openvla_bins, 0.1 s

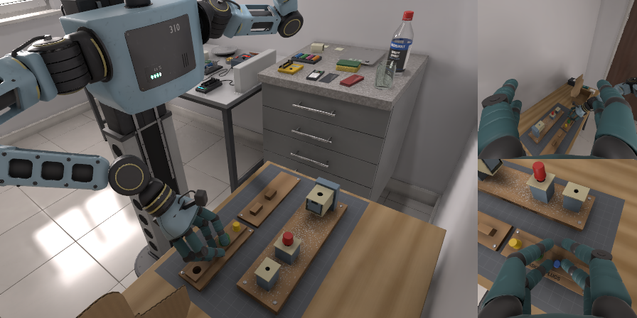R -48 177 597, 66 68 33, -23 59 -77, 10, tips 18 -12 131, 19 14 131, -19 13 131, -19 -14 131. L 49 -414 590, -1 66 -75, -100 2 3, 112, tips 19 66 131, 19 -66 131, -19 -66 131, -19 66 131. Base. Camera 534, -7 -80 -59

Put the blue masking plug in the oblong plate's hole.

128 128 128 128 128 128 5 128 129 128 128 127 128 128 129 128 128 127 128 128 128 128 128 128 128 255 128 128 128 128 128 128 128 128 128 128 128 128 128 128 128
